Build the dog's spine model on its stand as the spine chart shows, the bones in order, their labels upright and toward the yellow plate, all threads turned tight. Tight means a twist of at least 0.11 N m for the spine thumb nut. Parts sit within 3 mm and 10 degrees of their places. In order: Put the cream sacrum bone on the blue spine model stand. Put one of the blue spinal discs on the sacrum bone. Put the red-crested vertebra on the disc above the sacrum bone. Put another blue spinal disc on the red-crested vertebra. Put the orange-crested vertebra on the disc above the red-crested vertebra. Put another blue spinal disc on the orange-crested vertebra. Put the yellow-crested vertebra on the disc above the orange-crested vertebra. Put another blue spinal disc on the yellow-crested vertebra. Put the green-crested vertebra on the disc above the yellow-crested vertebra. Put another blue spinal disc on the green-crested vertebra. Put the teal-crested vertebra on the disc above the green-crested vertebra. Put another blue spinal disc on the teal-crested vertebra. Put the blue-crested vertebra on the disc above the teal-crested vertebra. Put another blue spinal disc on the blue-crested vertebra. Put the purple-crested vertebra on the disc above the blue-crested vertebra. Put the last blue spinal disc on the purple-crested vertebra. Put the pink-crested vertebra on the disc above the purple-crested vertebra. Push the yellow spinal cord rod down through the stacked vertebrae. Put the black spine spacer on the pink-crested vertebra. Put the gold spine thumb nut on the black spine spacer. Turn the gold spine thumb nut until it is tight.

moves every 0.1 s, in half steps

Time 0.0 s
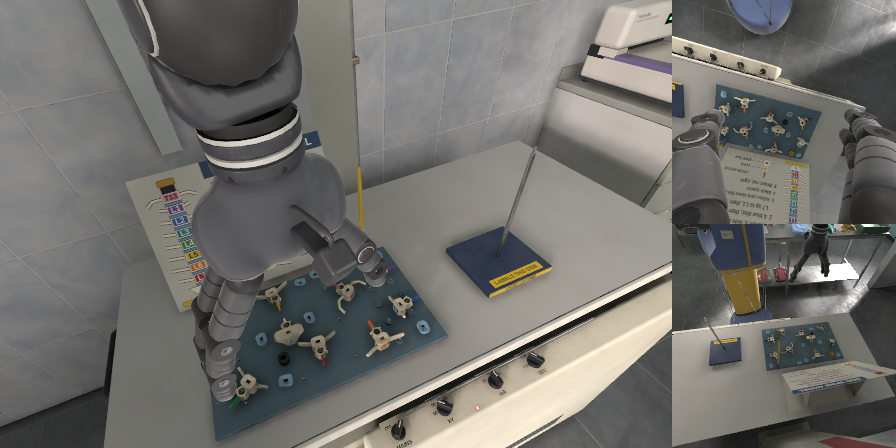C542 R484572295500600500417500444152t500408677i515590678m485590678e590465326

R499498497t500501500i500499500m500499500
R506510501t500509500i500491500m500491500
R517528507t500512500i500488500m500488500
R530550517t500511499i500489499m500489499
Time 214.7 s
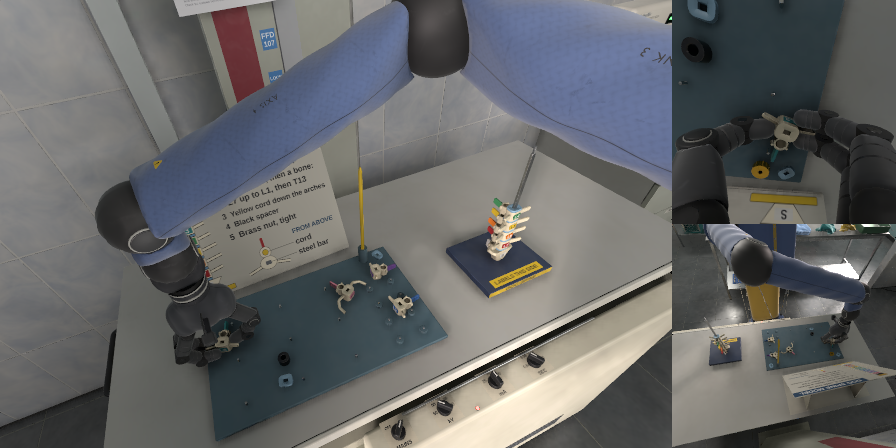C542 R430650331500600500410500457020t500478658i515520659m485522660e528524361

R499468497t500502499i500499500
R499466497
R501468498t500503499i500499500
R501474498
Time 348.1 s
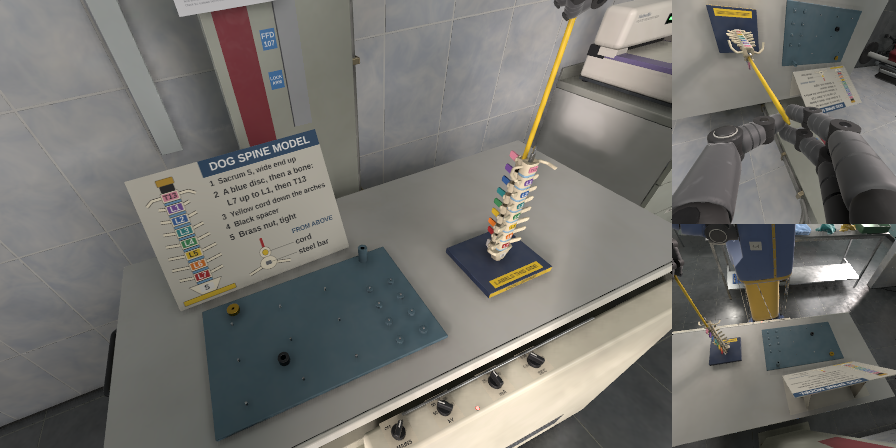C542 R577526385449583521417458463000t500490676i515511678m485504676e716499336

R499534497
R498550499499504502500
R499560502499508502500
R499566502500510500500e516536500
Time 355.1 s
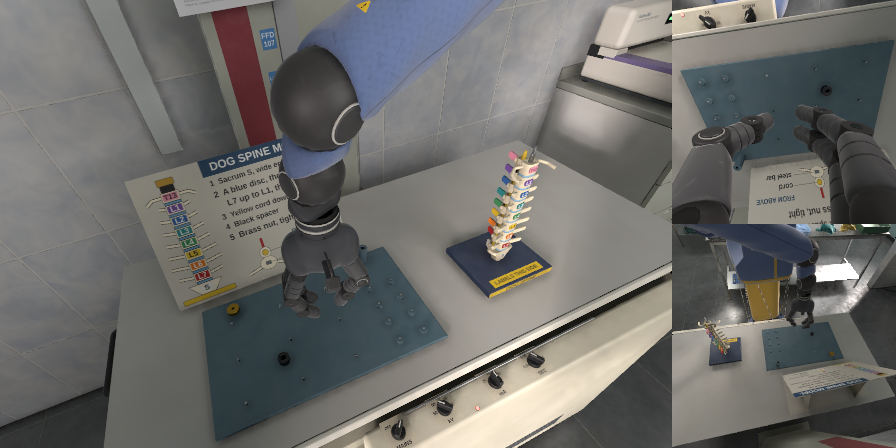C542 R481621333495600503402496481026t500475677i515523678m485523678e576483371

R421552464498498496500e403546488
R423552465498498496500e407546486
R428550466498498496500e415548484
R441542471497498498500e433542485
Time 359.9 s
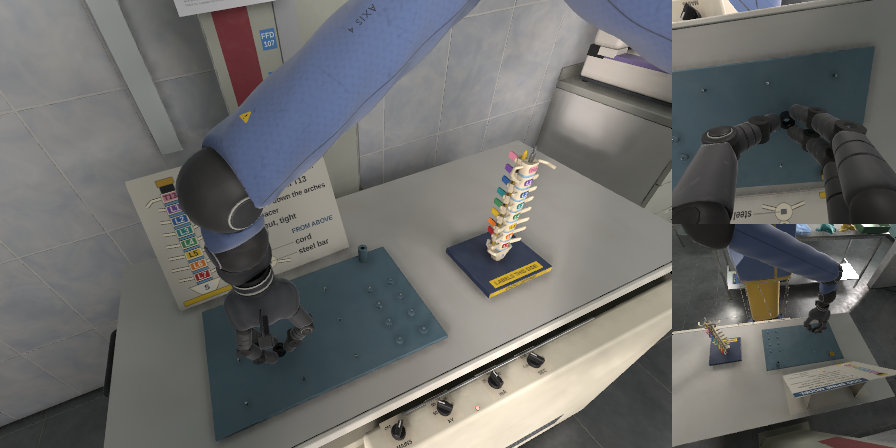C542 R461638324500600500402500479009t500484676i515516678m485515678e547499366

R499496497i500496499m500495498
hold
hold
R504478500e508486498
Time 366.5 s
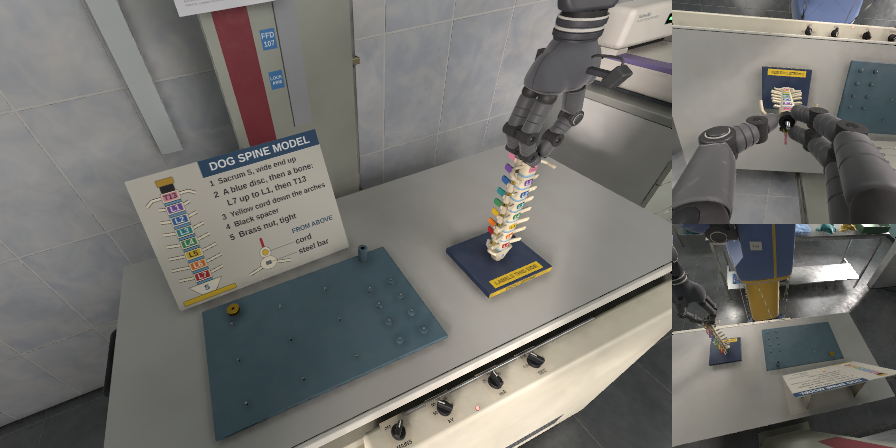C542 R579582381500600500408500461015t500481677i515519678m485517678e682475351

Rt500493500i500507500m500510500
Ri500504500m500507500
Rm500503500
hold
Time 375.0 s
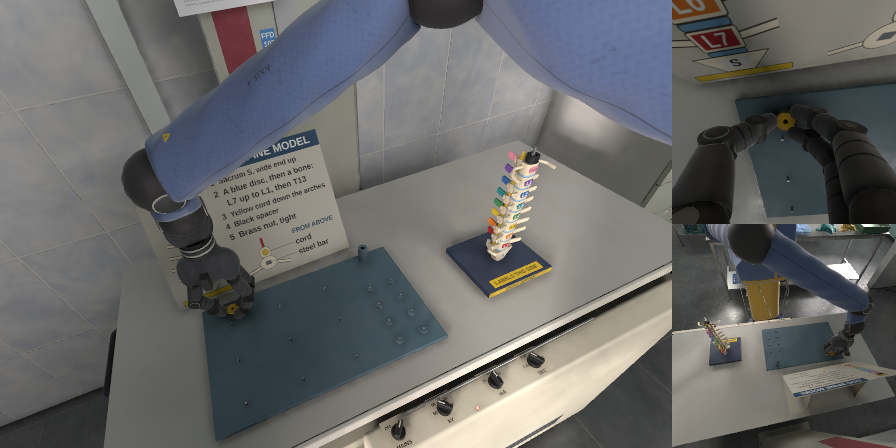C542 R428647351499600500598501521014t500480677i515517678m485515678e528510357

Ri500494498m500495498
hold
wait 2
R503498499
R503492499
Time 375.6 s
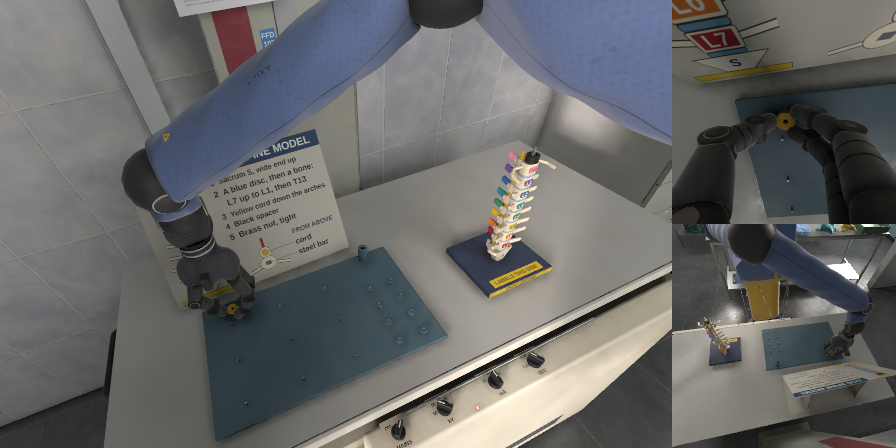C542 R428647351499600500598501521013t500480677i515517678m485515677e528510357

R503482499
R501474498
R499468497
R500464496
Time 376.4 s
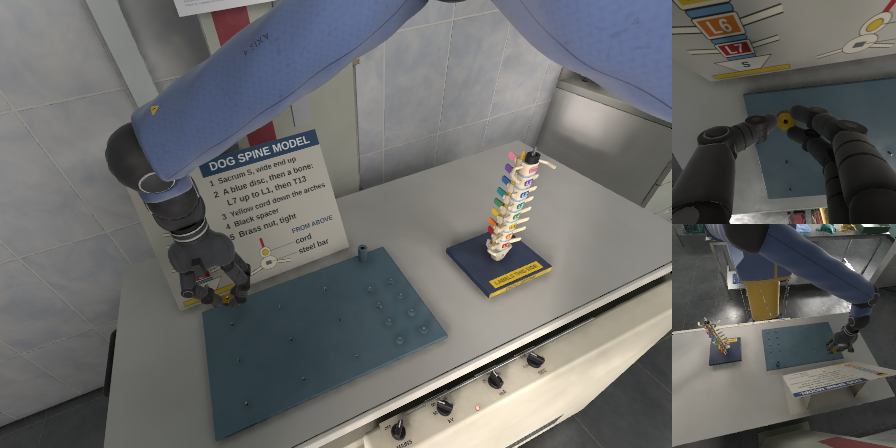C542 R428638351500600500598500521013t500480677i515517678m485515677e529504356

hold
R511480501500498500500
R526462503500496500500
R550446510500492500500
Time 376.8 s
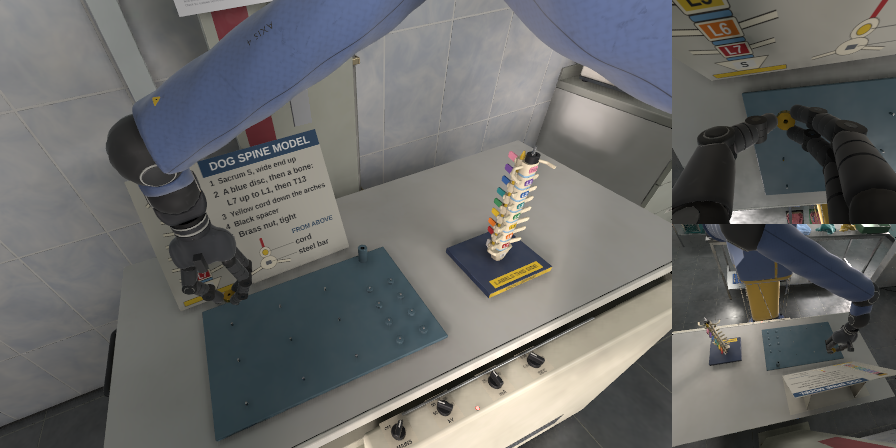C542 R431634352500600500597500523013t500480677i515517678m485515677e532501357

R569442512498490499500
R582440514498490499500e572446523
R586442515498488499500e578444521
R587442513500488500500
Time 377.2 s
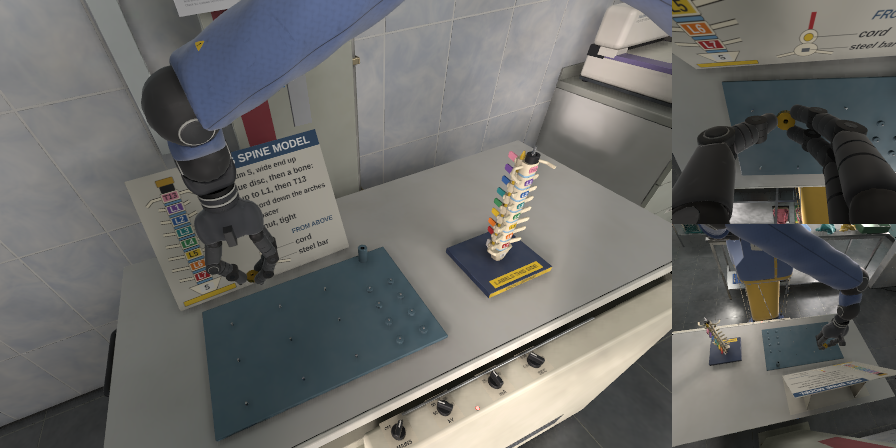C542 R447623355499600500595501530013t500480677i515517678m485515677e548489361

R590442512499488497500
R588442511499488497500
R585442512498486499500
R588442511498486499500
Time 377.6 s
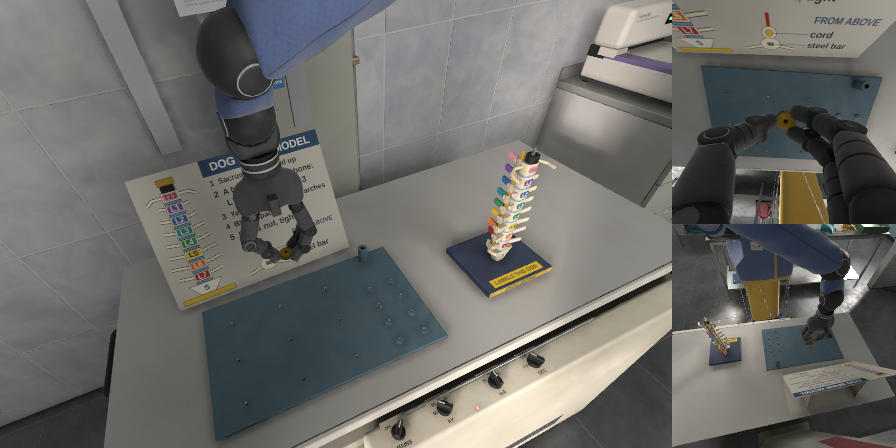C542 R466611358499600500592501539013t500480677i515517678m485515677e568478365

R591444510499488497500e587456501
R589444509499488497500e585456496
R586444510499488497500e588460495
R588442511499488497500e591462494
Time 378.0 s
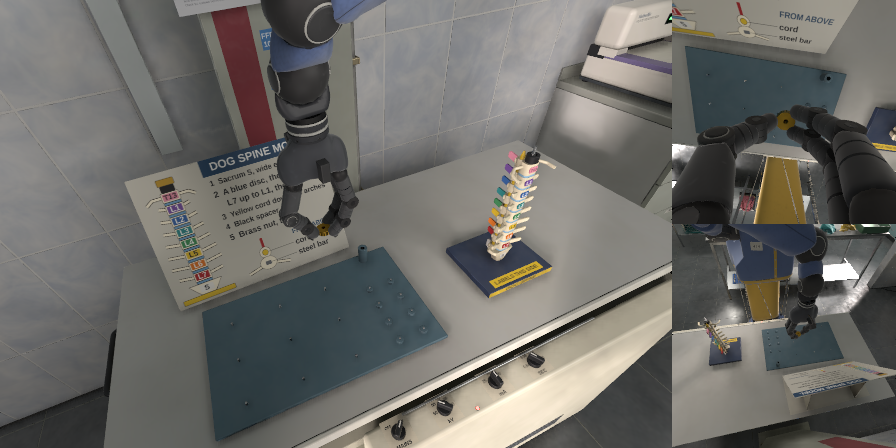C542 R485599361499600500588501547013t500480677i515517678m485515677e588468364

R591446510499486497500e592466492
R591446510499486497500e593470491
R591448510499486497500e595472487
R591450510499486497500e595474483
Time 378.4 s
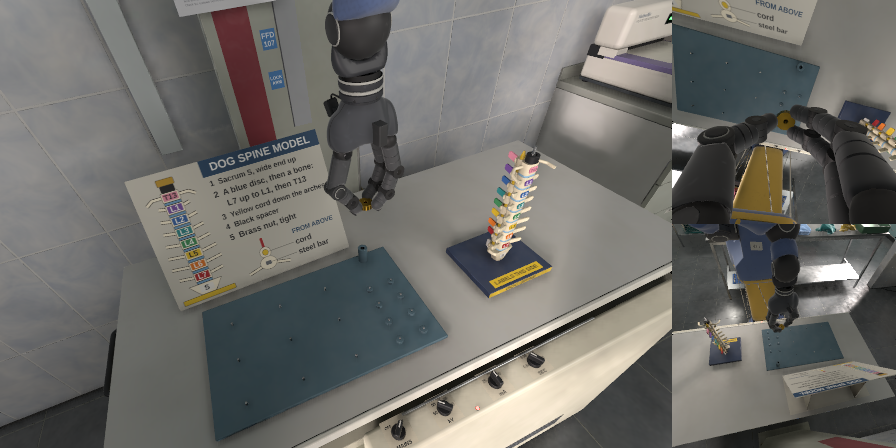C542 R505588363499600500583501556013t500480677i515517678m485515677e609461362

R594450510499486497500e599476480
R594452510499486497500e600480479
R594454510499486497500e596484477
R594458512499486497500e597496479
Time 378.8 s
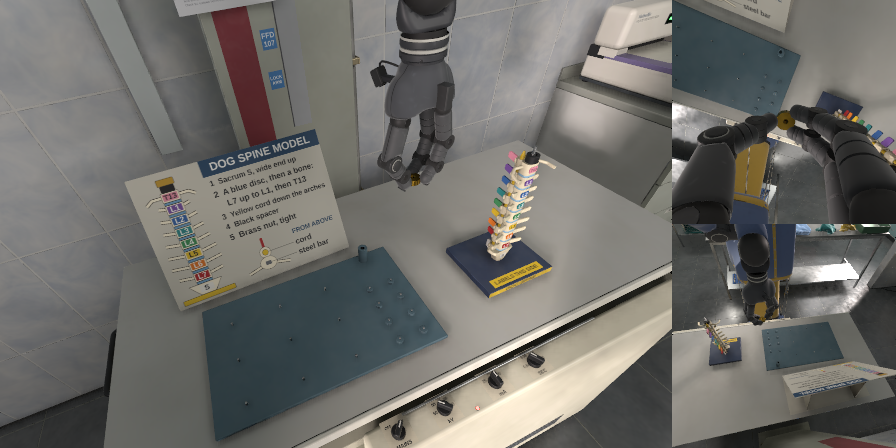C542 R525578366499600500576500565013t500480677i515517678m485515677e631456356

R594460512499484497500e606520496
R597464512499484497500e605528498
R598470514499484497500e598518485
R598474514499482497500e594510473
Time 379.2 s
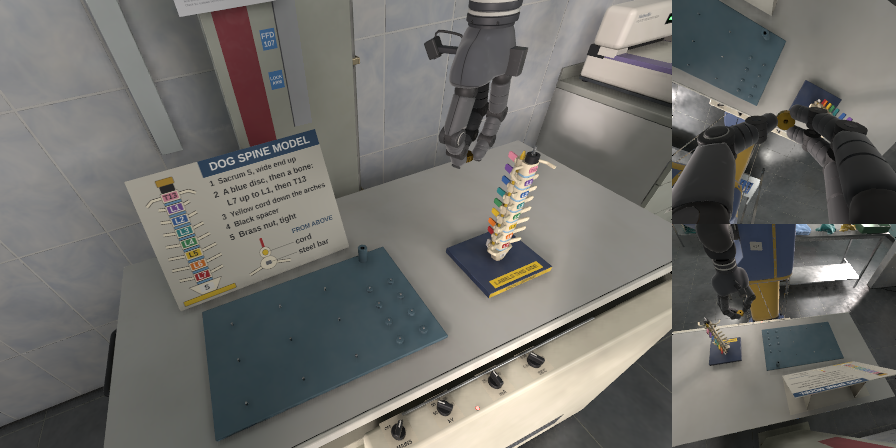C542 R546571369499600500568501573013t500480677i515517678m485515677e654460353

R599476513499482497500e593514470
R602482515499480497500e595520471
R601488516501480498500e590526471
R599496520501482498500e587530473
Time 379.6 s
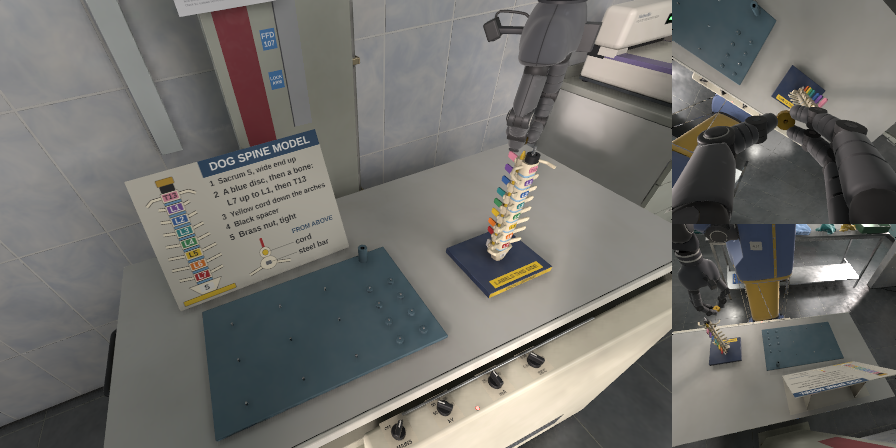C542 R568568373499600500557501582013t500480677i515517678m485515677e675464346

R594504517499482497500e577534477
R575508513499484497500e560532484
R554510510502488497500
R533510507502492497500
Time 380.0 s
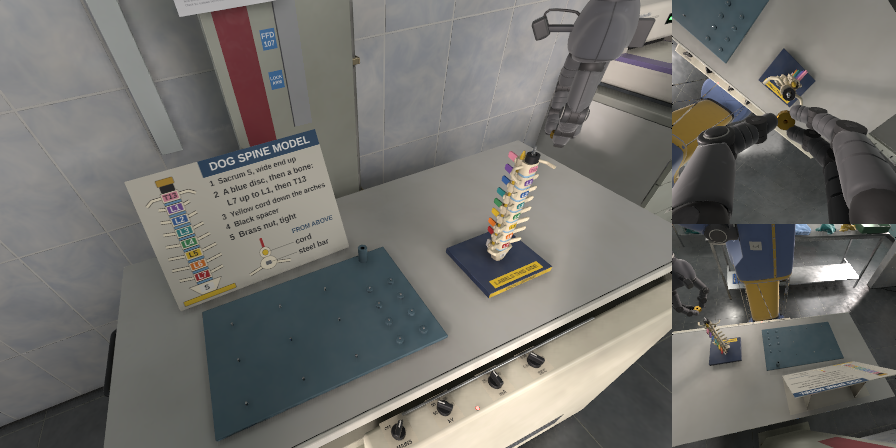C542 R585570376499600500547501588013t500480677i515517678m485515677e689470342

R517508503
R507504499
hold
hold
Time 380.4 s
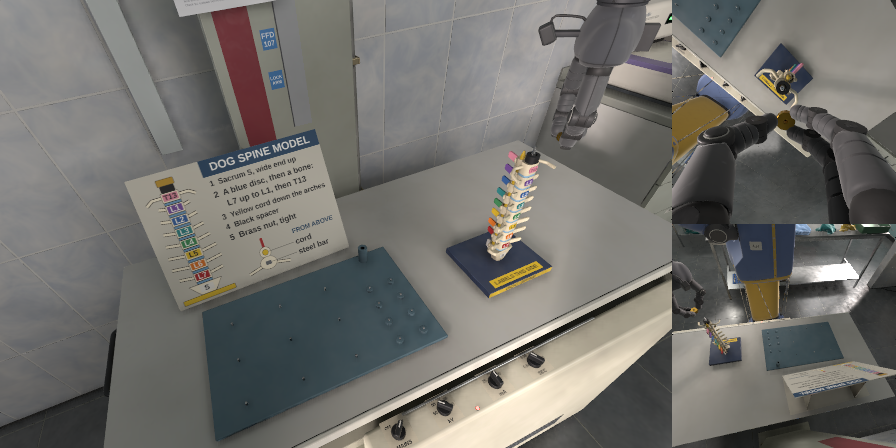C542 R588571377500600500546500589013t500480677i515517678m485515677e690472342

hold
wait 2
R498496496i500493498m500496499
hold
hold
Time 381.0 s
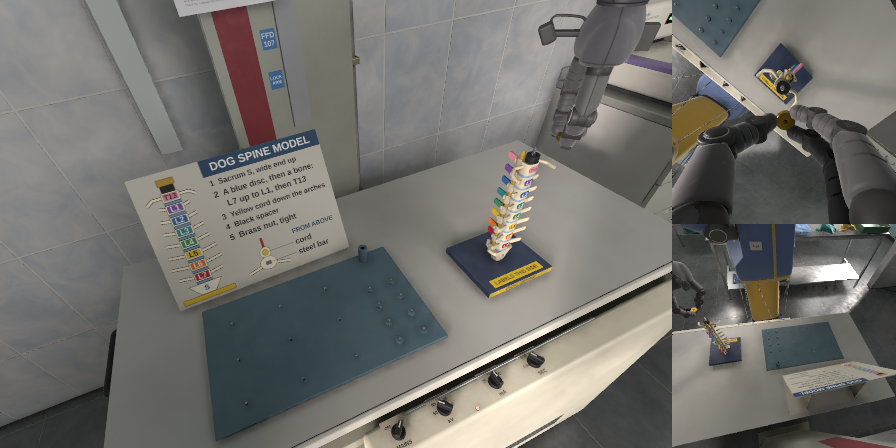C542 R587571377500600500546500589013t500480677i515517678m485515678e690472342

Rt500506498i500494497m500496499
Rt500505499i500495498m500497499
R497496498
R483496502
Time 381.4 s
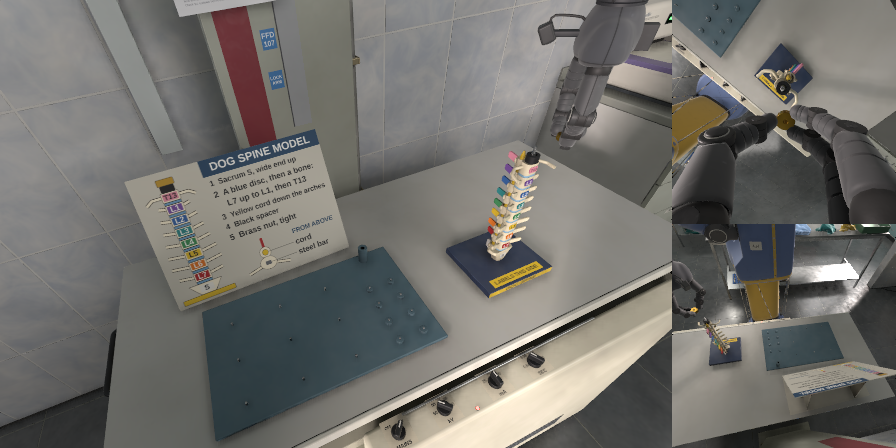C542 R587571377500600500546500589014t500480677i515517678m485515678e690472342

R468498504
R459500507
R461504508
R472504505
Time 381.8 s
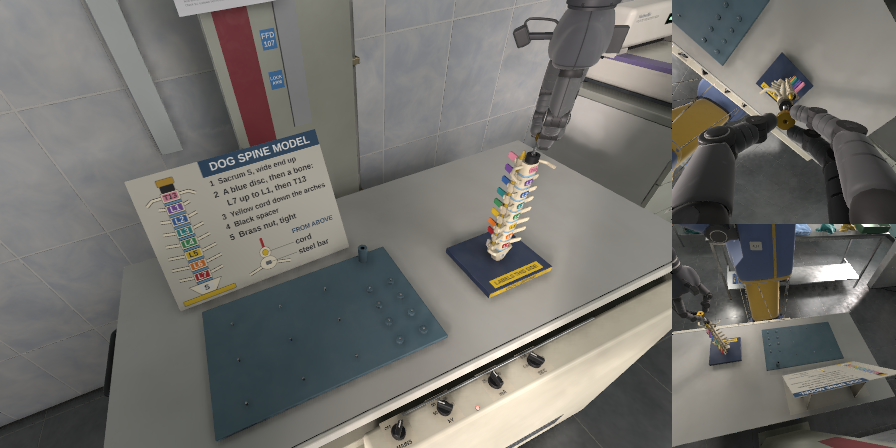C542 R579572380501600500546500589014t500480677i515517678m485515678e682469346

R486506501
R494510499e500506504
R497512498e504508505
R498512496e506510506
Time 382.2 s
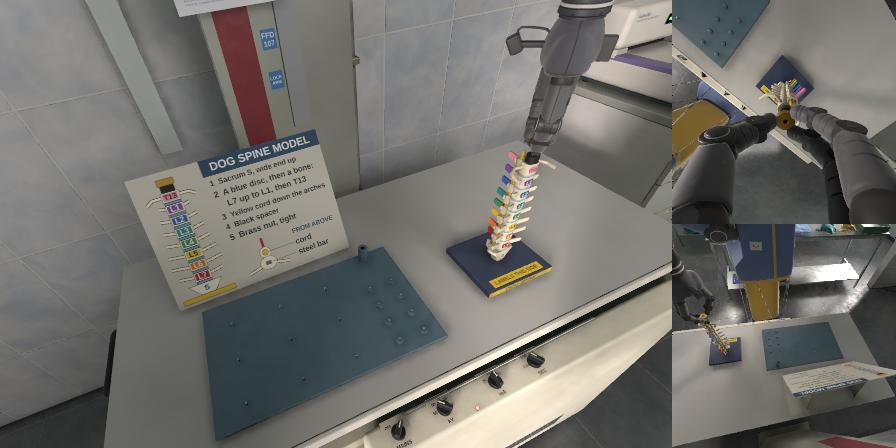C542 R578575380500600500546500589014t500480677i515517678m485515678e681469347

R499510497
R499506497
hold
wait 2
R499500495
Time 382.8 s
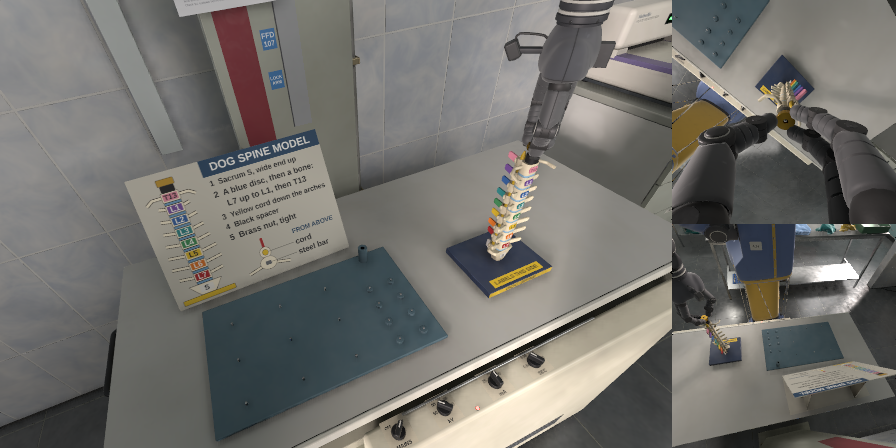C542 R578577380500600500546500589014t500480677i515517678m485515678e681470348

R498504496500504500500
R499504497500534500500
R498504496500568500500t500506498i500494498e505514507
R498504496500584500500t500507497m500496498
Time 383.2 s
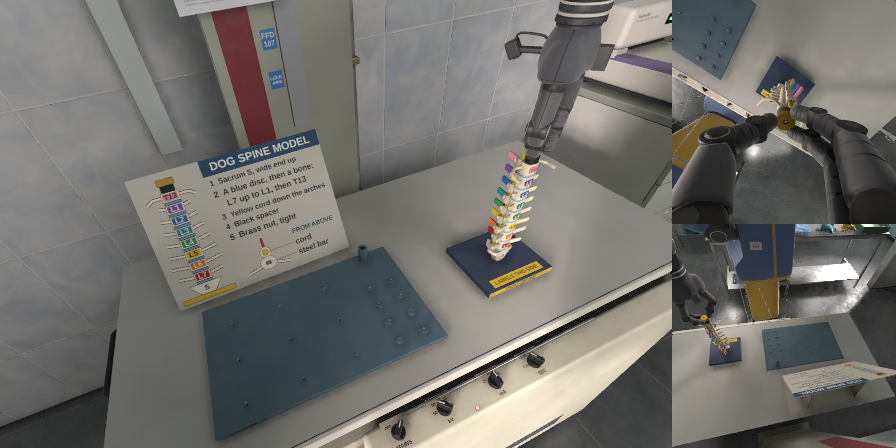C542 R578577380500600500566500575013t500480677i515517677m485515678e681471348

R499504497500588500500i500494498m500495498e505514507
R499502497500588500500
R498502499500588500500
R498502499500588500500e502514508
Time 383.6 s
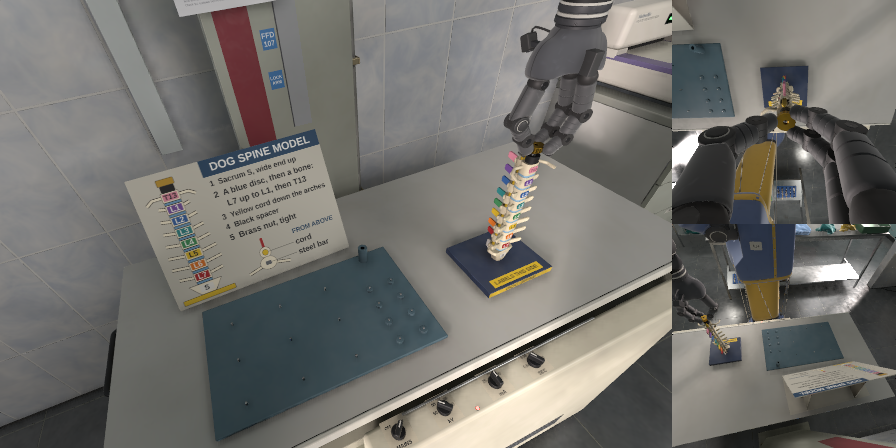C542 R577577380499600500598501521013t500481677i515516677m485515677e682473350

R498502499501588498500
R498502499501590498500
R498502499500588500500e505514507
R501502498500588500500
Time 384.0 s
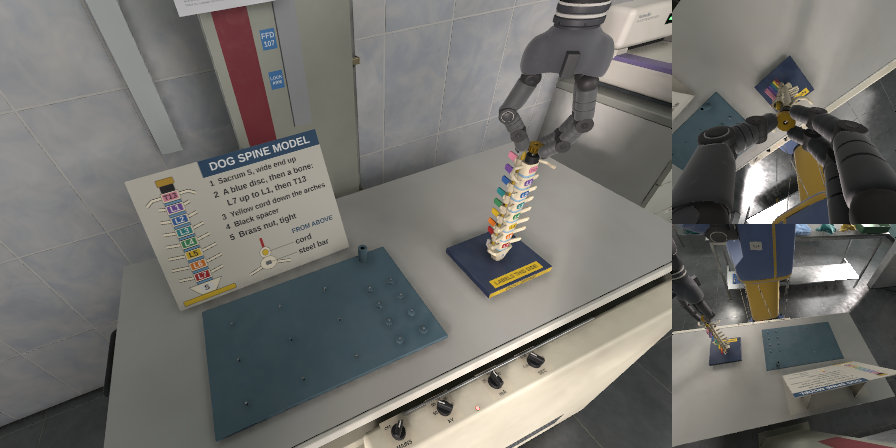C542 R577577381500600500591500458013t500481676i515516677m485515677e682474351

R501502498500588500500e504512505
R501502498500586500500
R501500498500588500500
R501502498500588500500e501512505
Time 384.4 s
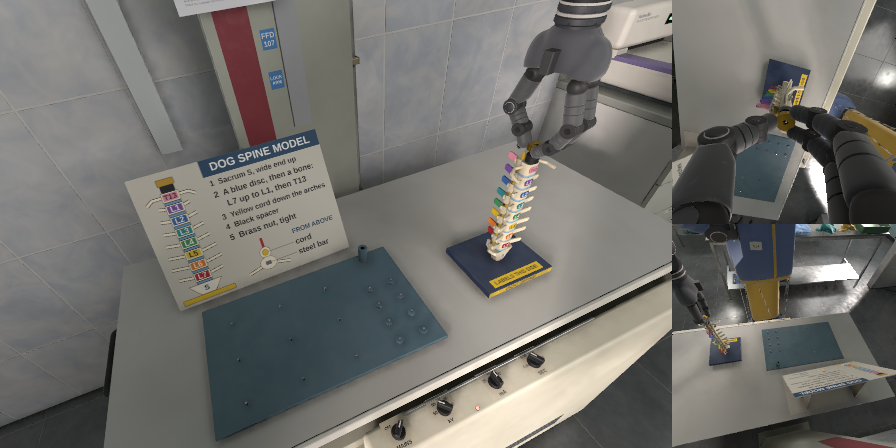C542 R578577381499600500548501412013t500480676i515516677m485515677e682476352

R501502498501588498500
R501500498501588498500
R501502498500588500500e506514506
R501502498500588500500
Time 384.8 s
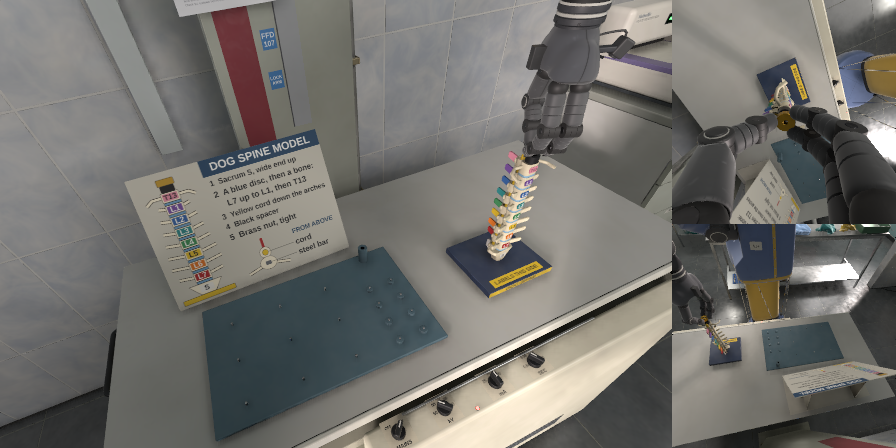C542 R578578381500600500486500401013t500481676i515516677m485515677e682477352

R502500497500588500500
R502502497500588500500e507514504
R502502497500588500500e500490491
R502500497500586500500e496480486
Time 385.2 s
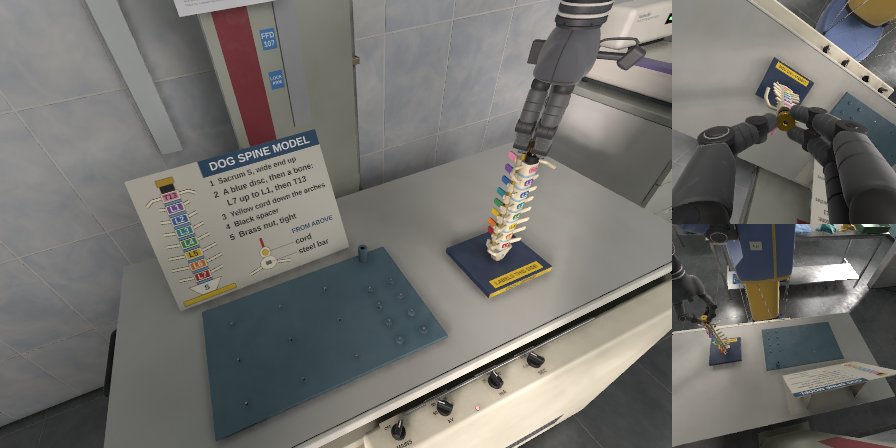C542 R578578381499600500430500429012t500481676i515516677m485515677e683477352

R502500497501588498500
R500502496500588500500e503508502
R500502496500588500500
R501500494500588500500
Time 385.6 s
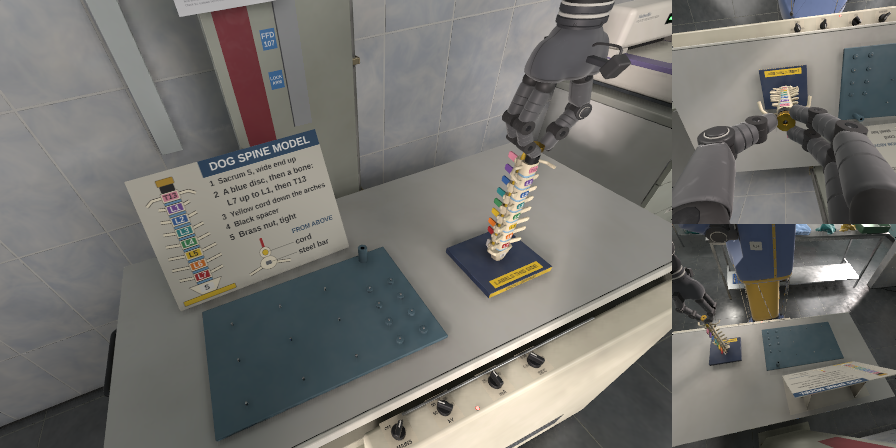C542 R578577381500600500401500485013t500481676i515516677m485515677e683476351

R500500496500588500500e504512505
R500500496500588500500
R501500494501586498500e502510504
R500502496498588499500
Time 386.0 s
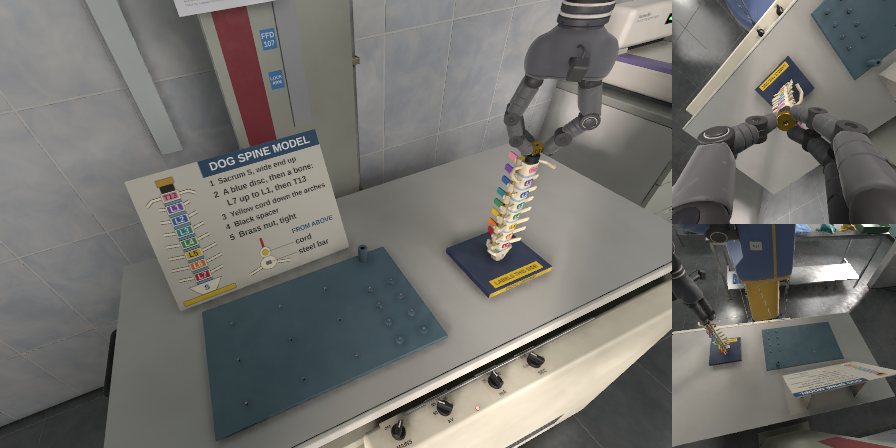C542 R579578381500600500412500547013t500481676i515517677m485515677e683478352

R499500495500588500500e501510505
R499500495500588500500
R499500495501582498500e501508505
R500500496500550500500
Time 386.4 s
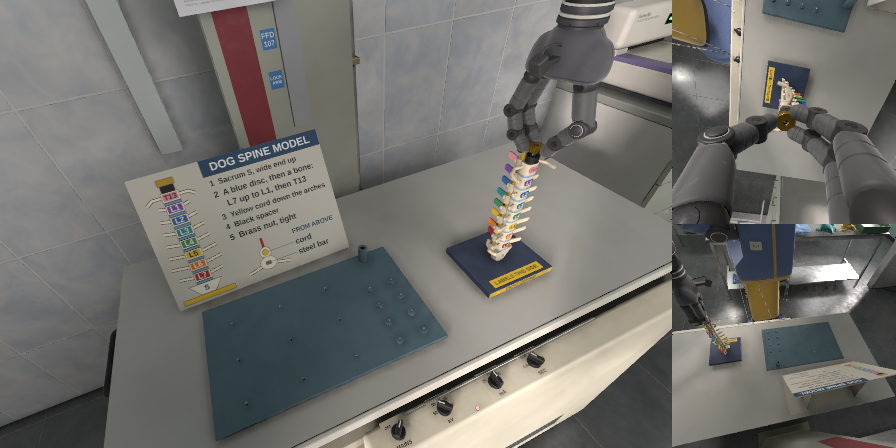C542 R578578380500600500457500590013t500481676i515517677m485515677e683479353

R500500496500518500500
hold
hold
R497500498t500505498i500496499m500496499
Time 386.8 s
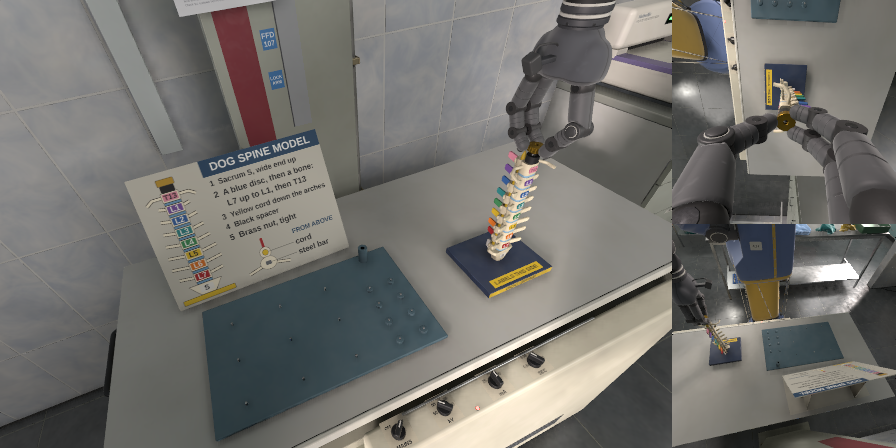C542 R578578380500600500464500593013t500481676i515517677m485515677e684479353

R496500500t500502500i500499500m500499500
Rt500499500i500501500m500501500
R498498499500494500500t500498500i500503500m500503500
R498498499500460500500t500497499i500504500m500504500e500500500
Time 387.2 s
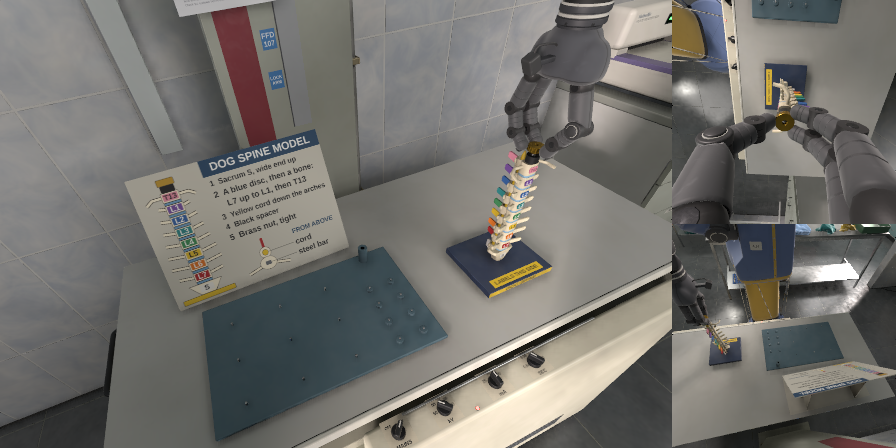C542 R578578381500600500460500591017t500478677i515518677m485517677e683479353

R499498497500422500500t500497499i500505500m500505500
R498498496500404500500t500496500i500505501m500507501e500496496
R498498496500402500500t500496500i500504501
R498496496500402500500t500498500e502496497
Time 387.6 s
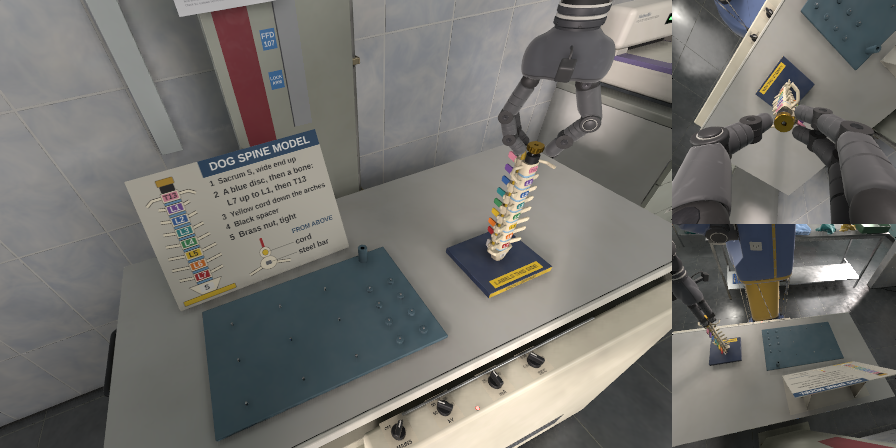C542 R578578381500600500410500544028t500473676i515523678m485523678e682478353

R499496497500402500500i500502500m500502500
R500496496500402500500t500501500e503496495
R499498497500400500500i500501500
R499496497500400500500e502496497
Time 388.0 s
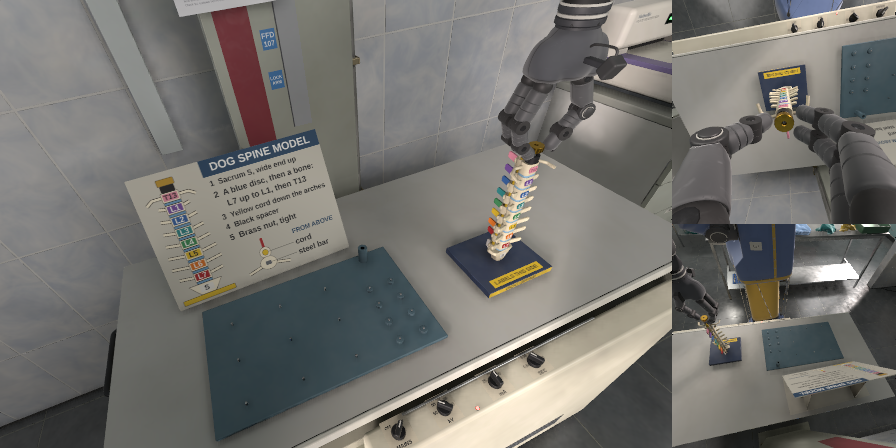C542 R578578381500600500404500473029t500474676i515525678m485525678e682476352

R499498497500402500500
R499498497500400500500e505496496
R498498496499402502500
R498496496499402502500e504494493
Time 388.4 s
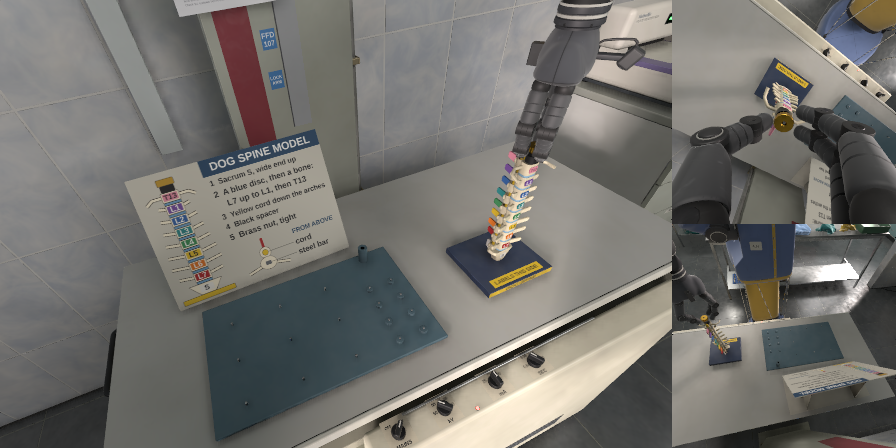C542 R578578381500600499446499416028t500474676i515525678m485525678e682475351

R499496497502402501500
R499496497502402501500e501494494
R499498497500402500500
R498498496500402500500e500496496
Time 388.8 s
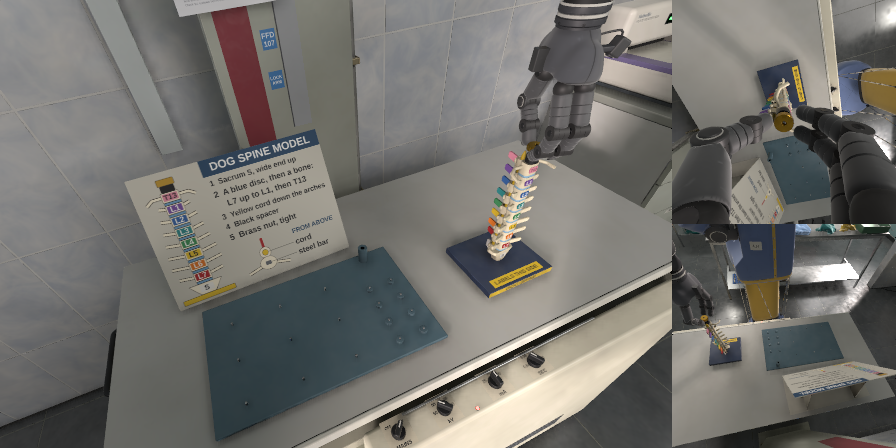C542 R578578381500600500516500401028t500474676i515525678m485525678e681473349

R499498497500402500500
R500496496500400500500e503496495
R500496496500402500500
R498496496500402500500e503494495
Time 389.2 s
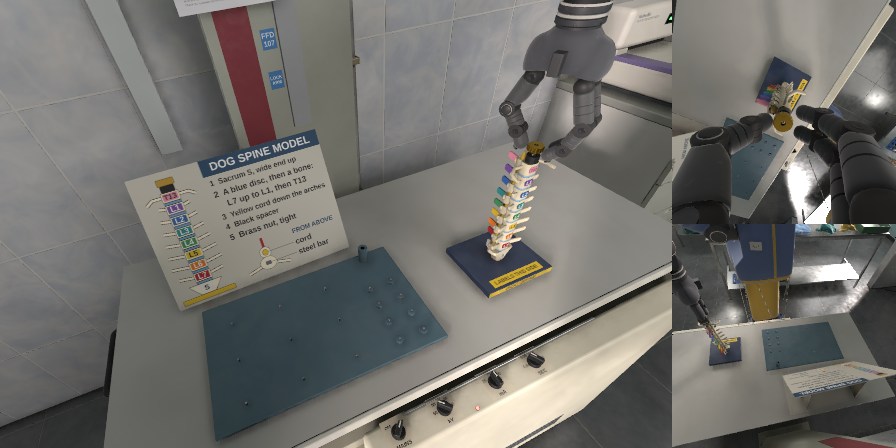C542 R578578381500600500578500437028t500474676i515525678m485525678e681471348

R498498496499402502500
R499498497499402502500e503494495
R499498497500400500500
R499496497502402501500e501494494
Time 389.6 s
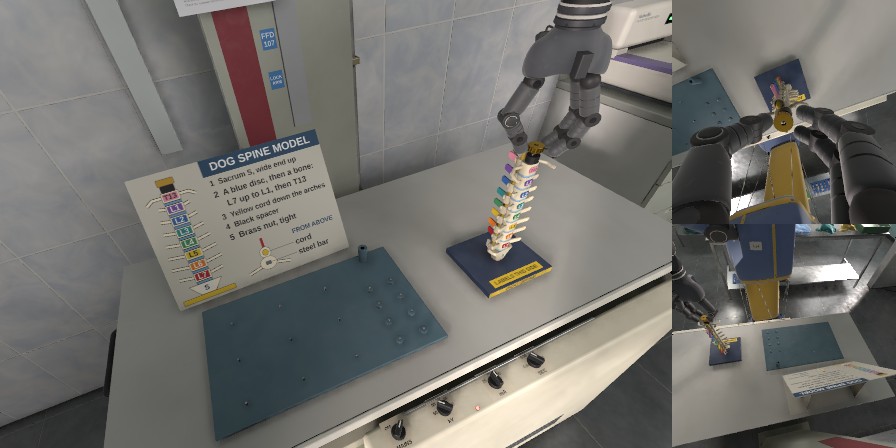C542 R578578381500600500600500505028t500474676i515525678m485525678e680468347

R498496496501402503500
R499496497499402502500e501494494
R499498497500402500500
R498498496500402500500
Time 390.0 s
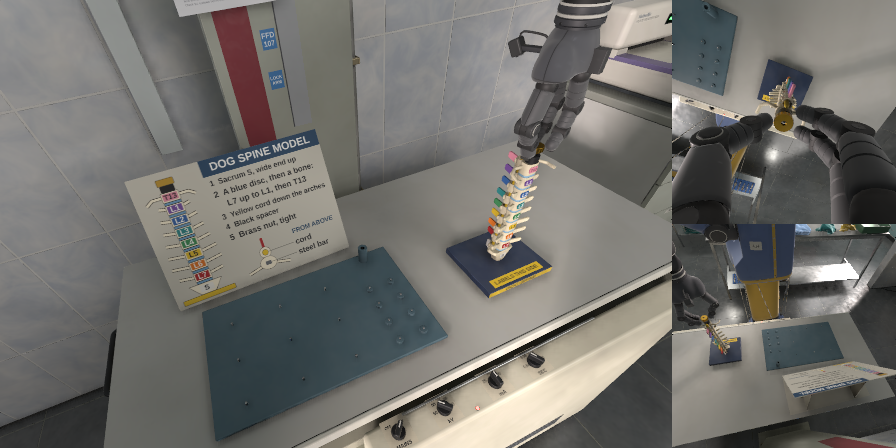C542 R578578381500600500571500570028t500474676i515525678m485525678e679466346

R500498496500402500500e499494493
R500496496500412500500
R499496497500450500500
hold
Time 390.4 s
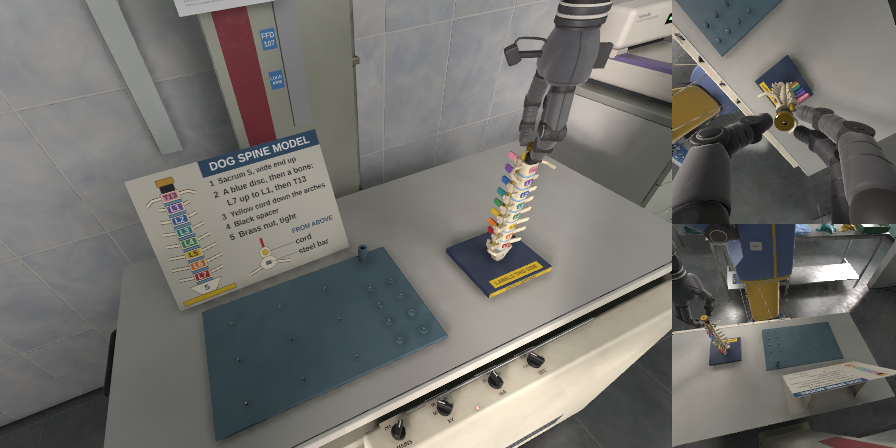C542 R578578381500600500529500596028t500474676i515525678m485525678e679465344

R499498497500498500500
hold
hold
Rt500505500i500495500m500494500
Rt500509500i500492500m500492500
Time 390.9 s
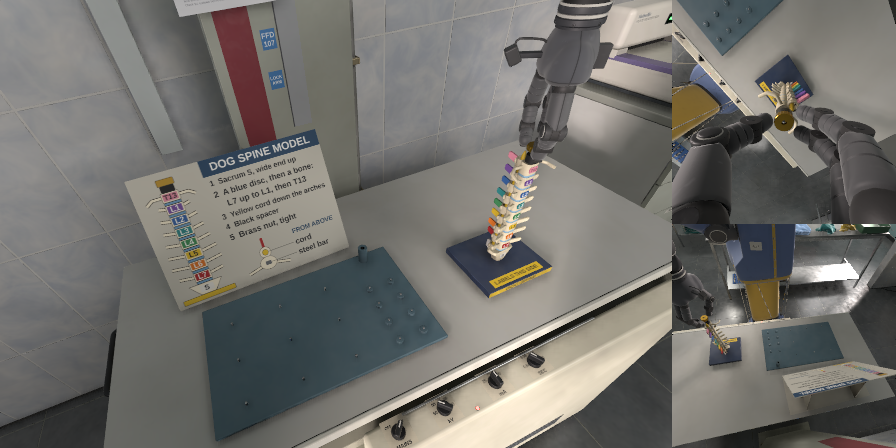C542 R578578381500600500529500596027t500475676i515524678m485524678e679465344

Rt500503499i500498499m500497499
Rt500504498i500497499m500497499
Rt500506497i500498498m500497498
Rt500506498i500497499
Rt500507498i500497499m500497499
hold
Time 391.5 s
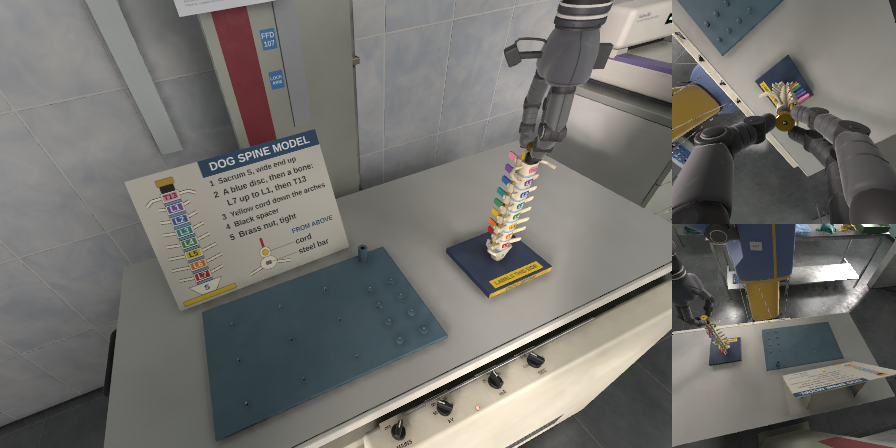C542 R578578380500600499529500596016t500479676i515518676m485516676e679465344

R498496499500512500500i500498500e508516509
R498496499500548500500e517538523
R498498499502582501500i500497500m500498500
R500498500501598498500t500506498
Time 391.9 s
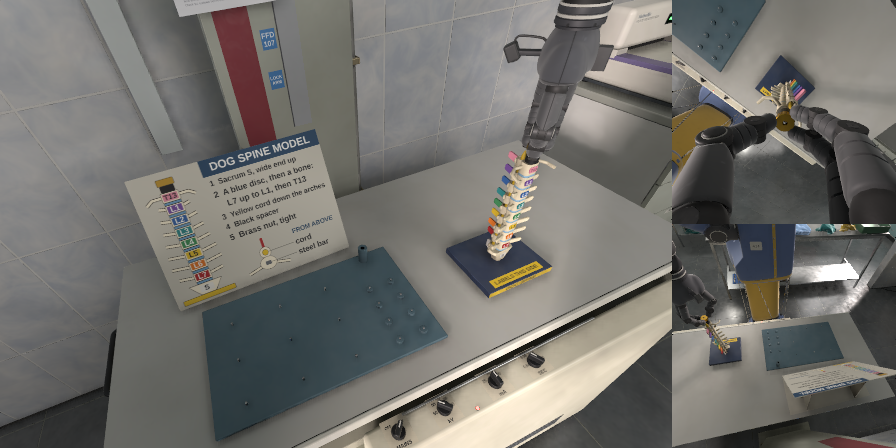C542 R578578380500600500558501582014t500479676i515517676m485516676e681470347

R501496498501600498500e504514509
R499498497501600498500t500507498
R499498497500600500500e508514507
R501498498500600500500t500507498m500498499
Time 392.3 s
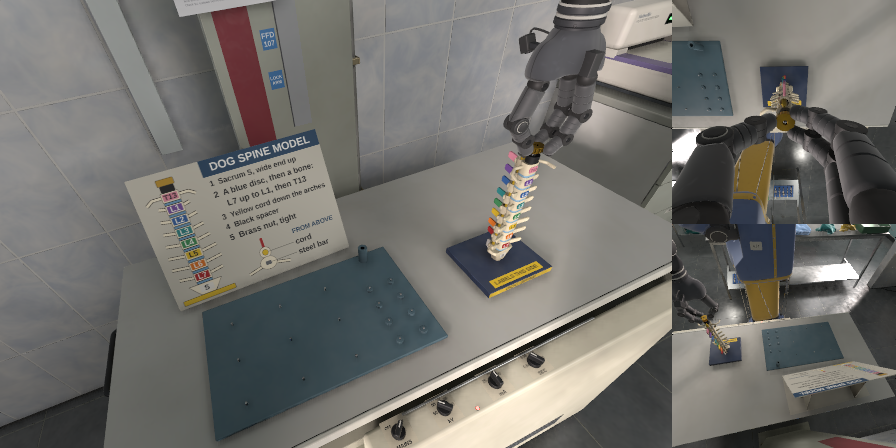C542 R578578380500600500595500531014t500480676i515517677m485516677e681472349

R501498498501600498500i500497499m500497499e506512506
R501498498501600498500
R502496497501600498500m500498500e506512506
R502498497501598498500e505508503
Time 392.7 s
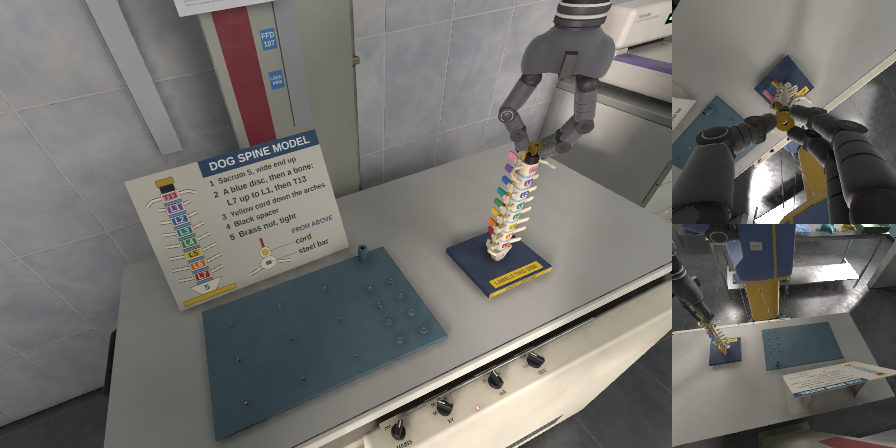C542 R578578381500600500588500452014t500479676i515516677m485515677e682474350

R502498497501598498500e502498497
R502498497500598500500e502498497
R500498496500598500500
R500498496501598498500
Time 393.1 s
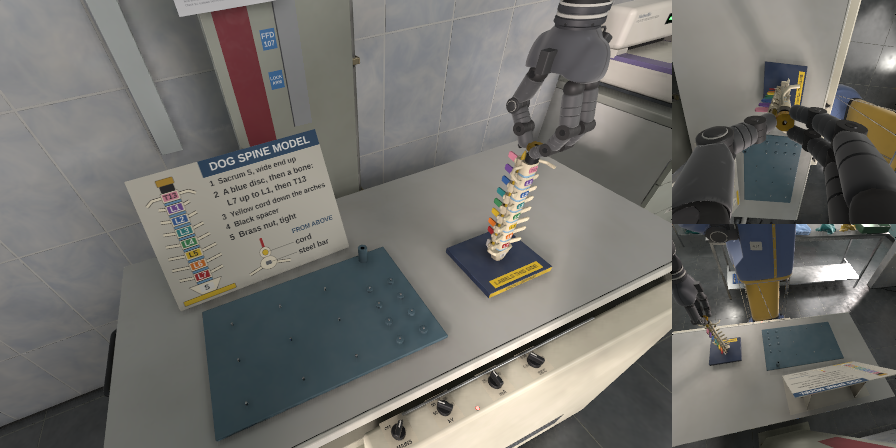C542 R578578381499600500542500409014t500479676i515516677m485515677e682473350

R500498496501598498500e503512506
R500498496500600500500
R501496494500600500500m500498499e507512504
R501498494498600499500
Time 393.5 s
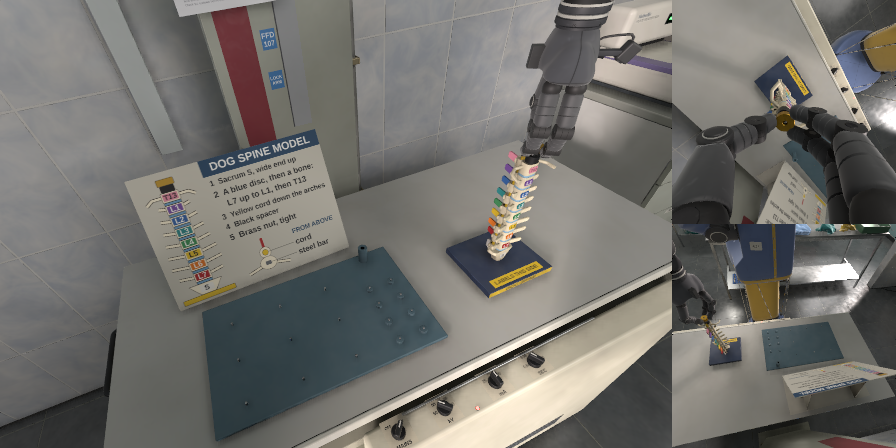C542 R578578381499600500464500407014t500480676i515516677m485515677e682475351

R499498495499600497500e503508506
R499498495501600498500
R499496495501600498500e504510505
R499498495500600500500
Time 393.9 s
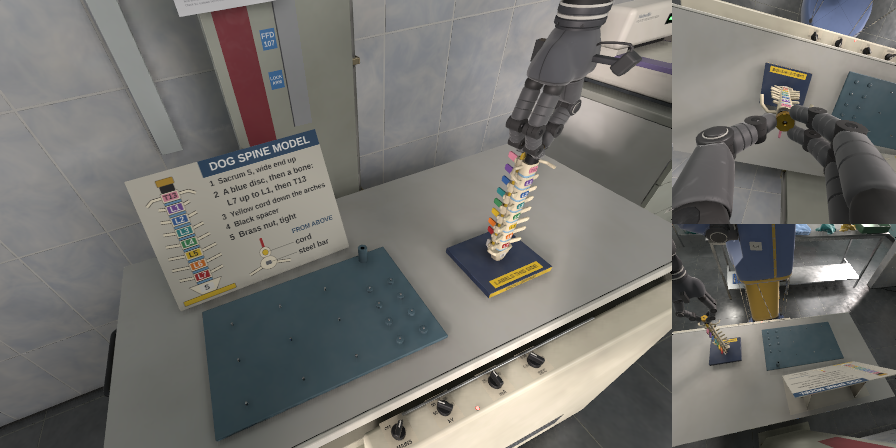C542 R578578381500600500411500455014t500480676i515516677m485515677e682477352

R499498495500600500500e506512506
R499498495500600500500
R499496495500598500500e504510505
R498496496500598500500
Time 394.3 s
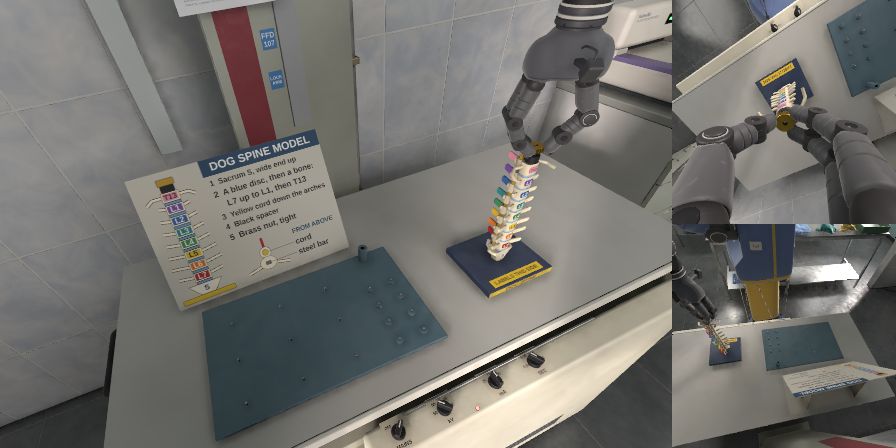C542 R578578381500600500404500526013t500480676i515516677m485516677e683478353

R498496496500600500500e502510504
R498498496500598500500
R498496496500598500500e504512505
R497498498500584500500
